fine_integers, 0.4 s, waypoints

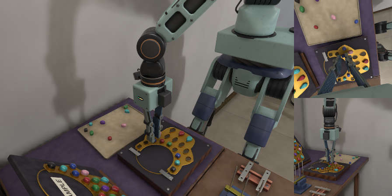R 497 -72 62, 0 0 -100, -100 -1 0, 15. Base. Camera 843 246 494, -60 -59 -54, -69 72 -3
49713,-7178,6215,22279,-22114,30,1528,0,0,0

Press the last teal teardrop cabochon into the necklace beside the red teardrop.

47898,-12682,7277,22307,-22075,20,1527,-14,21,0
